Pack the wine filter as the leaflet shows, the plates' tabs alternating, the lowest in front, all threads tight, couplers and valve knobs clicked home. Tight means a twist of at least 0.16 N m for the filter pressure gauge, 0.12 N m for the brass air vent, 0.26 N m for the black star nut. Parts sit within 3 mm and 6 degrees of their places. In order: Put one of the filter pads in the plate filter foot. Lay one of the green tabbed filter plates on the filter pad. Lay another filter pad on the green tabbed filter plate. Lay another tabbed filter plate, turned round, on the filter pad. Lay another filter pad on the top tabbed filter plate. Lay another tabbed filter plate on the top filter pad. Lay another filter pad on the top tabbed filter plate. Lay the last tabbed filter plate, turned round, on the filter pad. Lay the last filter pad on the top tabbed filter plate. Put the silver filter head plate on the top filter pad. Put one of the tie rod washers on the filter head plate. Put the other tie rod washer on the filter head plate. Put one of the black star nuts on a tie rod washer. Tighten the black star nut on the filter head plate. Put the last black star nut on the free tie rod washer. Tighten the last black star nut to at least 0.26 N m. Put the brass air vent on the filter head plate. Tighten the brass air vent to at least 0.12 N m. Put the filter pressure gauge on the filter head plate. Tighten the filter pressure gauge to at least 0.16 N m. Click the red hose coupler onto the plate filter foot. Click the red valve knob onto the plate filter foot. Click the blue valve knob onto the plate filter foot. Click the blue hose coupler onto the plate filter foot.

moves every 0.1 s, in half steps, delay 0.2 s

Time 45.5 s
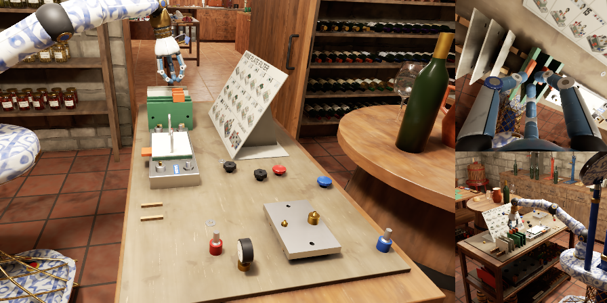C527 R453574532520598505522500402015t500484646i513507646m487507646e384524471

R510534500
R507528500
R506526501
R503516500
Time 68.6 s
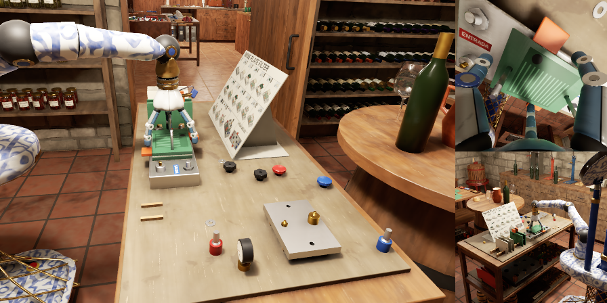C527 R459599463500600501521501402139t500424648i569538647m433538648e387531425

hold
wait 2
R500494497t500503500i498499500m503498500
R499488496500498497500t500508500i493496500m508496500
R498478497t500511500i490495500m510494500
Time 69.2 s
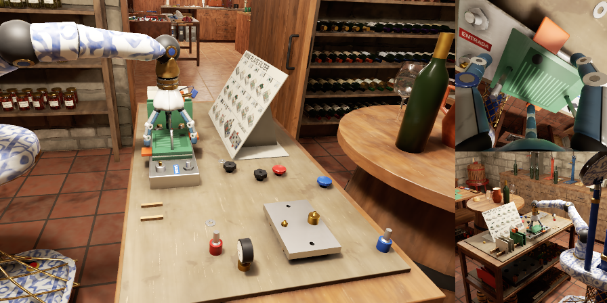C527 R459599463500600501521501402138t500423647i567538647m434538647e387531425

R496472505502498496500t500509500i491495500m510494500
R491468524501498494500t500507500i491495500m510494500
R482468543501496494500t500505500i491495500m510494500
R478466558501496494500t500505500i491495500m510494500
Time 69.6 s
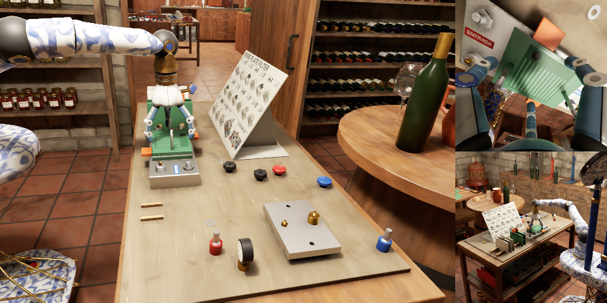C527 R458595463502600501522501403116t500434647i558533647m443533647e385529424

R478468564502496496500t500506500i491495500m510494500
R476470565503494498500t500507500i490495500m510494500
R475472568t500508500i490494500m510494500
R475472568502496499500t500508500i490494500m510494500
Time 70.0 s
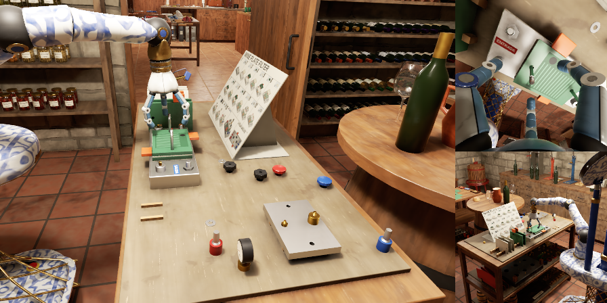C527 R454589474506600502525500403095t500440647i548527647m455526647e383524427

R477474569502496499500t500508500i490494500m511494500
R477476569502496499500t500508500i489494500m511494500
R477478569502496499500t500511500i489494500m511494500
R475480571t500512500i489493500m511494500
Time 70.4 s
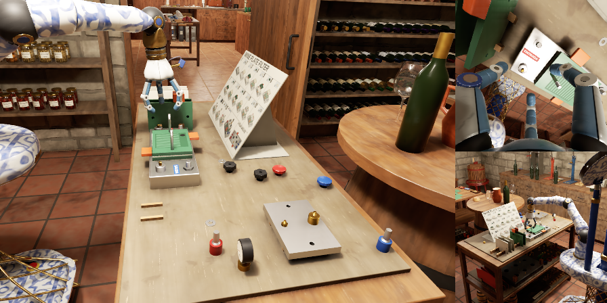C527 R449583488508600504528501404070t500450647i536521647m467519647e383520433

R475482571502498496500t500513500i489493500m505497500
R478484571t500513499i494497499m505497499
R478484571502498496500t500514499i495497499
R476488572502500496500t500504499i494497498m506497498
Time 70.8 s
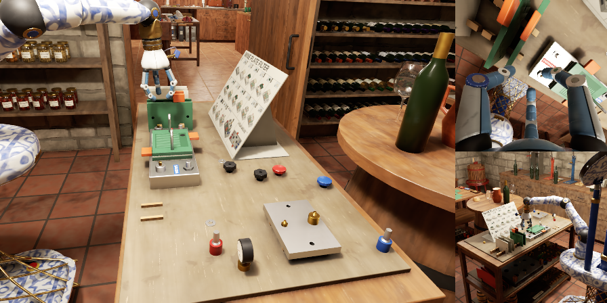C527 R444579503509599504530502405043t500464647i524513647m479512647e383518441

R476490572502500496500t500513495i480489491m519489491
R476490572502502493500t500503500i499500500m501500500
R479492573502502493500t500508498i493496497m506496497
R476494572502502493500t500515494i486492491m514492491
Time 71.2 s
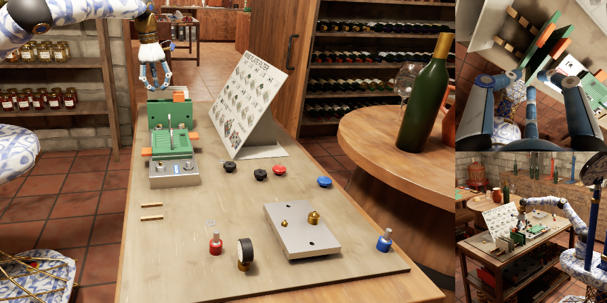C527 R439576518512599505531502405022t500476645i514508645m486508644e383517450

R477496574502502493500t500498501i505503502m495503502
R477498574501502492500t500494503i511506505m490506505
R479500573501504492500i512508506
R479504573503506490500t500497502
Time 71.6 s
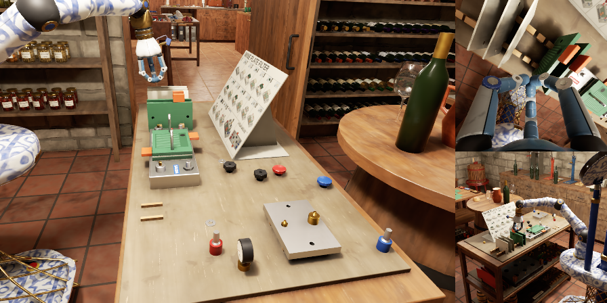C527 R435575533517598507529502404001t500488642i506503641m493503640e382517460

R477504574502506489500
R479508573502504489500
R479510573502504489500
R484514562501506492500
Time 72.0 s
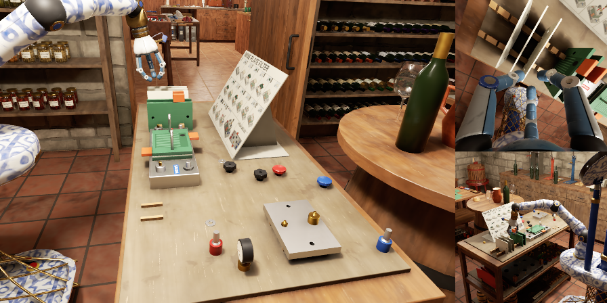C527 R431576549523597507526501403025t500479646i518510647m482510646e380518472

R488516551501506492500
R498526531
R507530512
R507520502
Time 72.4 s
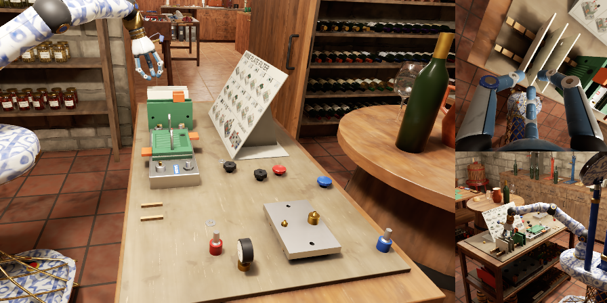C527 R427578562529595506522500402025t500479647i518510647m482510646e377521483

R502508499
hold
hold
R512512499504498502500
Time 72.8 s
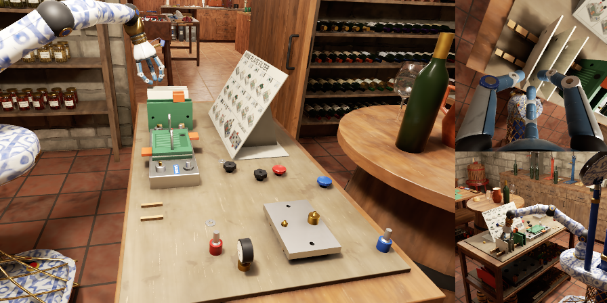C527 R428583564531595507522500402025t500479647i518510647m482510646e378523484

R520524497507498502500
R520528497
R514526499503500500500
R510526503
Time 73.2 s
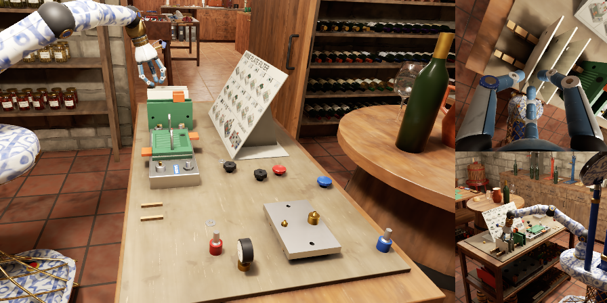C527 R430585564529595509522502403025t500479647i518510647m482510646e380525483

R508524501
R504514502
hold
hold
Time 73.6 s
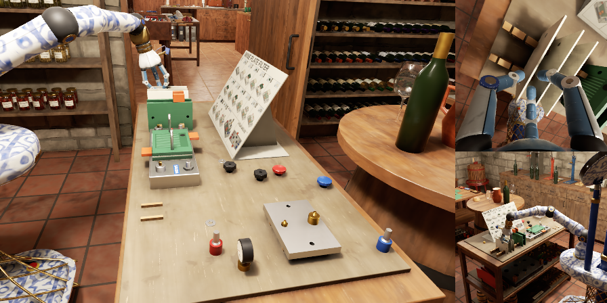C527 R433591564529595510522503403025t500479647i518510647m482510646e381527483

hold
Rt500505500i496498500m504498500
hold
Rt500505500i495497500m504498500
Rt500505500i495497500m504498500
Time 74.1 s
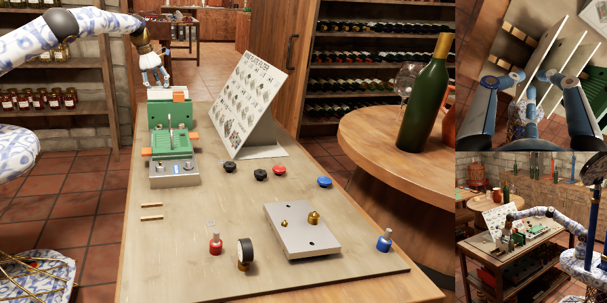C527 R433591564529595510522504403022t500481647i517510647m483510646e381528483

Rt500505500i495497500m504498500
Rt500505500i495497500m504497500
Rt500505500i495497500m504497500
Rt500501500i495497500m504497500
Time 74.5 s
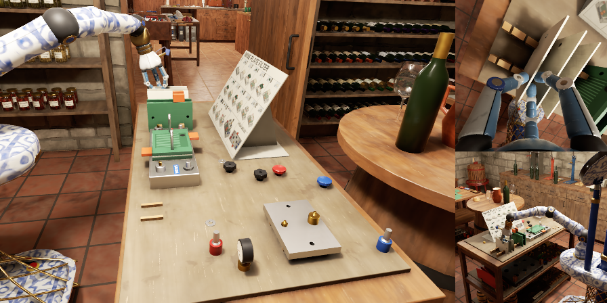C527 R433591564529595510522504403010t500488647i511506647m488507647e381528483

Ri494496499m504497500
Rt500508496i491494494m508495495
Rt500522487i477486481m522487483
Rt500533476i467480465m533481467
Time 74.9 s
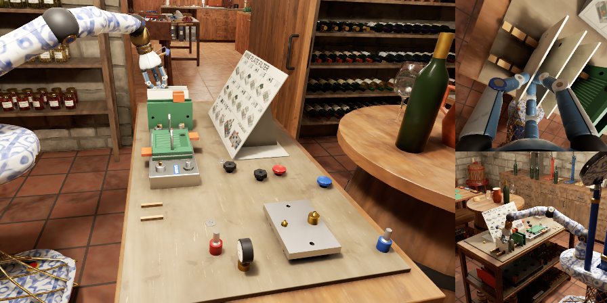C527 R433591564529595510522504403004t500488647i507505648m492505647e381528483

R497488500t500534473i465478461m534479463
R494466499t500533475i466478463m534479463
R493444498503502498500t500532476i466478462
R492432496506506495500
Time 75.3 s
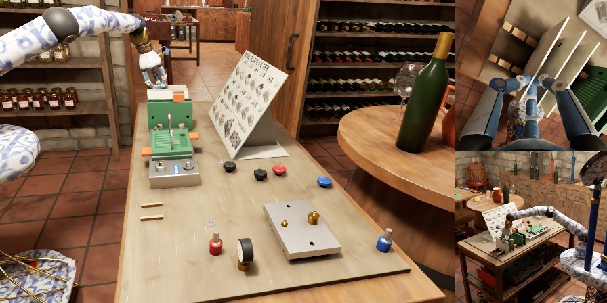C527 R432590564529595510522504403000t500492645i504505645m494504645e381527483

R496420488518512491500
R504410475537518485500m534479464
R514410452553522481500
R525422429563522484500e468426345
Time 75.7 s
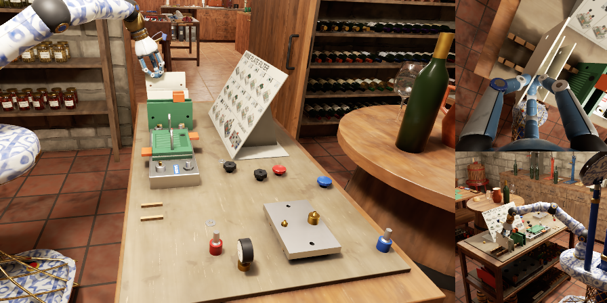C527 R432575563535592518517512402000t500492645i504505645m494505645e379520479

R531442407567522486500t500531476e454436343
R535462389567524486500e431438359
R527482398556524488500
R514496425538520494500
